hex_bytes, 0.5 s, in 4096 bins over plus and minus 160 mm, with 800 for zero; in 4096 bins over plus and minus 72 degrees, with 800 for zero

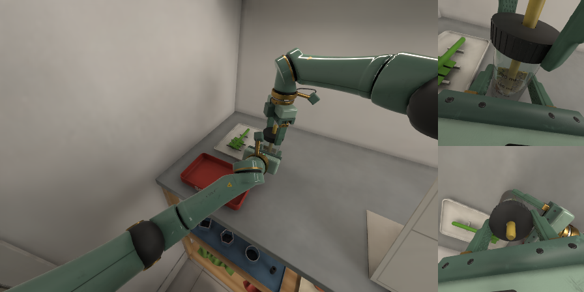R 185 320 446, 1 100 0, 11 0 -99, 69. L 186 394 447, 52 31 79, 84 -1 -55, 61. Base. Camera 448, 0 64 77, 100 0 0

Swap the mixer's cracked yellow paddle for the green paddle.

8037FC7FB8067FB29D759800800800800800800891800800800
